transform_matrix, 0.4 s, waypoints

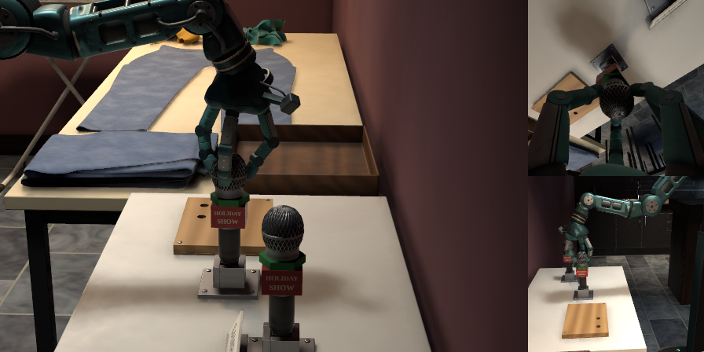R 564 -162 188, -13 0 -99, -99 1 13, 45, tips 0 -30 152, 28 16 152, -27 15 152. Base. Camera 157 -1304 605, 35 87 -33, 93 -37 1
matrix: -0.007 -0.991 -0.134 0.564 -1.000 0.007 0.003 -0.162 -0.002 0.134 -0.991 0.188; gripper: 0.045; thumb: 0.000 -0.030 0.152; index: 0.028 0.016 0.152; middle: -0.027 0.015 0.152
base: 0.000 0.000 0.000

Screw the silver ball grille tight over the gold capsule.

matrix: -0.148 -0.981 -0.127 0.565 -0.989 0.146 0.020 -0.162 -0.001 0.129 -0.992 0.188; gripper: 0.030; thumb: 0.000 -0.021 0.149; index: 0.016 0.009 0.148; middle: -0.015 0.009 0.148
